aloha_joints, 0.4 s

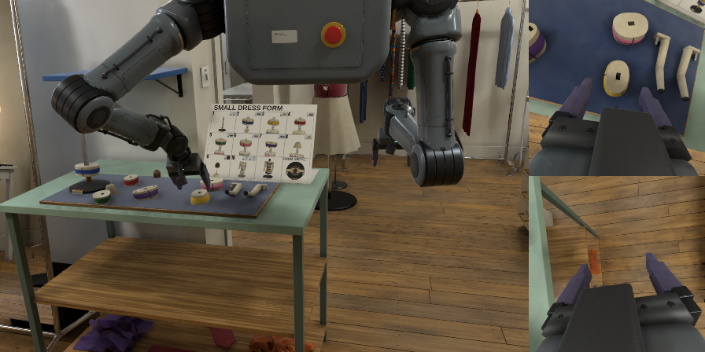R joints -17 6 -10 121 14 -74 -2, 429 -220 923, 50 0 -87, 0 -100 0, 94. L joints -56 34 16 125 -18 -30 49, 275 389 883, 60 -2 -80, 5 -100 7, 81. Torso joints 536. Base. Camera -1028 -98 1327, 94 19 -30, 19 -98 -4
[-0.984, 0.593, 0.280, 2.186, -0.308, -0.529, 0.852, 0.86, -0.290, 0.099, -0.178, 2.118, 0.238, -1.297, -0.037, 1.00, 0.536, 0.000, 0.000, 0.000]

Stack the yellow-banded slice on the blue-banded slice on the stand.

[-0.900, 0.590, 0.221, 2.115, -0.295, -0.531, 0.826, 0.86, -0.290, 0.098, -0.178, 2.118, 0.238, -1.297, -0.037, 1.00, 0.536, 0.000, 0.000, 0.000]
